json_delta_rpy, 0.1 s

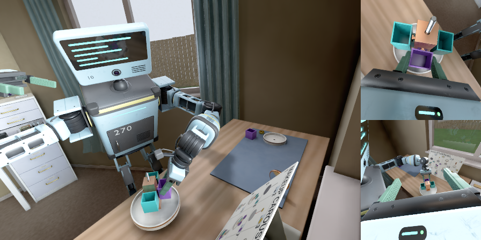R 342 -266 546, 48 81 -34, 87 -49 6, 110. L 513 -16 134, -31 -50 -81, -85 52 0, 49. Base. Camera 965 -141 589, -81 42 -40, 51 85 -14

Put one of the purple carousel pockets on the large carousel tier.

{"left": {"position": {"x": 0.8, "y": -0.5, "z": 0.0}, "rotation": {"roll": -0.1, "pitch": 0.2, "yaw": -0.5}, "grip": 0.40}}
